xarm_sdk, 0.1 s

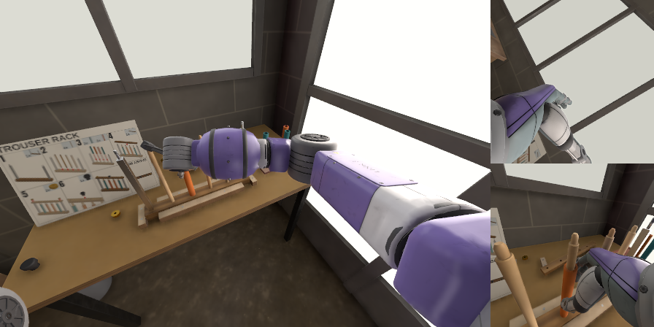R 635 -44 172, 32 30 -90, 71 -70 2, 41, tips 15 19 125, 24 75 126, 7 75 125, -10 40 66. L 563 216 589, 75 -65 9, -65 -76 0, 96, tips 15 12 123, 21 -106 124, 4 -106 125, -13 -107 122. Base. Head -27 40. Camera 164 -38 558, 68 -34 -65, -45 -89 0
right.set_servo_cartesian([635.3, -44.0, 171.8, 178.8, -26.0, 45.7])
right.set_gripper_position(361)
right.move_thumb(14.7, 18.9, 124.9)
right.move_index(24.2, 74.9, 125.9)
right.move_middle(6.6, 74.6, 125.4)
right.move_ring(-10.1, 39.9, 65.6)
left.set_servo_cartesian([563.1, 215.9, 589.1, -0.8, -84.8, 140.0])
left.set_gripper_position(850)
left.move_thumb(15.0, 12.0, 123.1)
left.move_index(21.1, -105.7, 124.2)
left.move_middle(4.0, -106.2, 125.3)
left.move_ring(-12.6, -106.9, 121.5)
base.move(0.0, 0.0, 0.0)
head.move(-26.7, 40.2)

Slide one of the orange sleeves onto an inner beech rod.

right.set_servo_cartesian([616.9, -56.1, 187.8, 178.9, -26.0, 45.7])
right.set_gripper_position(359)
right.move_thumb(14.8, 18.8, 124.9)
right.move_middle(6.7, 74.7, 125.3)
right.move_ring(-10.1, 39.9, 65.7)
left.set_servo_cartesian([562.7, 215.5, 589.1, -0.9, -84.8, 140.1])
